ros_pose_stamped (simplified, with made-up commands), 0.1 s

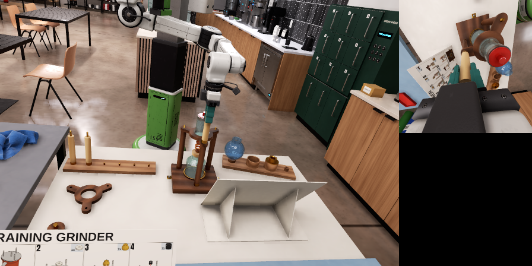R 516 499 374, 0 1 -100, -90 -44 0, 25. Base. Camera 1464 766 818, -85 -26 -47, -37 92 15
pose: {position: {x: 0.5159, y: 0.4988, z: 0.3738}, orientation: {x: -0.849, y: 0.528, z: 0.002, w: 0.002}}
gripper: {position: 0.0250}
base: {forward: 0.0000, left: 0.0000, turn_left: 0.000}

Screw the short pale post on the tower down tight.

pose: {position: {x: 0.5151, y: 0.4985, z: 0.3734}, orientation: {x: -0.699, y: 0.715, z: 0.002, w: 0.002}}
gripper: {position: 0.0000}
